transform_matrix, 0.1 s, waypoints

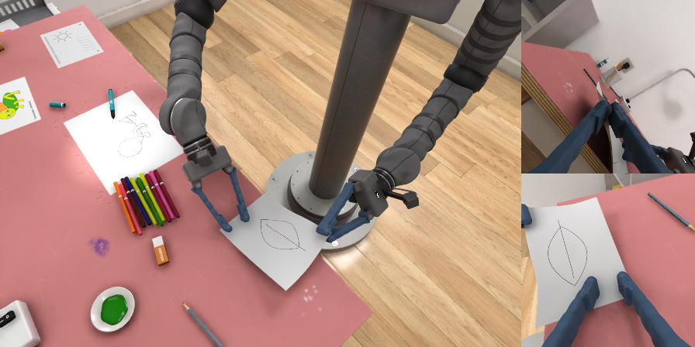R 593 -51 20, 34 72 -61, 90 -43 0, 28. L 534 136 64, 96 -27 0, -18 -66 73, 1. Camera 842 165 696, -48 -29 -83, -53 85 1
right matrix: 0.262 0.903 0.339 0.593 0.547 -0.429 0.719 -0.051 0.795 -0.003 -0.607 0.020; gripper: 0.028
left matrix: 0.198 -0.183 0.963 0.534 0.705 -0.656 -0.270 0.136 0.681 0.732 -0.002 0.064; gripper: 0.001

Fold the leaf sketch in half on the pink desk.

right matrix: 0.274 0.899 0.342 0.592 0.546 -0.438 0.714 -0.055 0.792 -0.008 -0.611 0.017
left matrix: 0.146 -0.249 0.957 0.533 0.493 -0.821 -0.289 0.118 0.858 0.514 0.003 0.083; gripper: 0.000
